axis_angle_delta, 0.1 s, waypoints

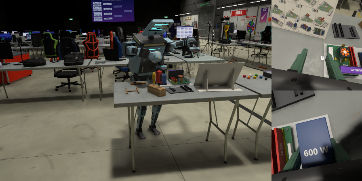R 364 -8 83, 46 -16 -88, -34 -94 0, 63. L 421 392 269, 67 -32 -67, -43 -90 0, 46. Base. Camera 2157 -1201 611, -86 42 -30, 44 90 -2

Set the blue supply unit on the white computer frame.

right position: 0.0 0.0 -0.2; rotation: -0.96 -0.02 -0.30 0.7; gripper: 7.9
left position: -0.1 0.0 0.0; rotation: 0.01 0.09 -1.00 0.4
base: 0.0 0.0 0.0
